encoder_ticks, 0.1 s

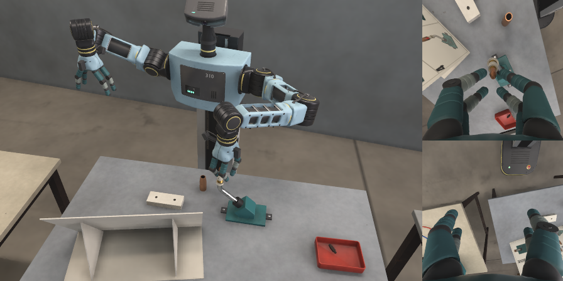R joints 152 70 -116 108 -60 115 129, 363 -333 326, 0 0 -100, 0 100 0, 112, tips 19 -66 131, 19 66 131, -19 66 131, -19 -66 131. L joints 102 48 -85 91 -81 103 -153, 502 232 205, 0 0 -100, -95 31 0, 19, tips 18 18 131, 19 -17 131, -19 -15 131, -19 15 131. Torso joints 671. Base. Camera 1244 455 972, -73 -27 -63, -35 94 1
3780,2844,724,3272,1363,3355,3520,112,19,-66,131,19,66,131,-19,66,131,-19,-66,131,3208,2594,1076,3088,1121,3219,302,19,18,18,131,19,-17,131,-19,-15,131,-19,15,131,671,0,0,2048

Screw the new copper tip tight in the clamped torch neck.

3780,2844,724,3272,1363,3355,3521,112,19,-66,131,19,66,131,-19,66,131,-19,-66,131,3210,2604,1074,3104,1124,3218,444,18,18,17,132,19,-18,131,-19,-17,131,-19,17,131,671,0,0,2048
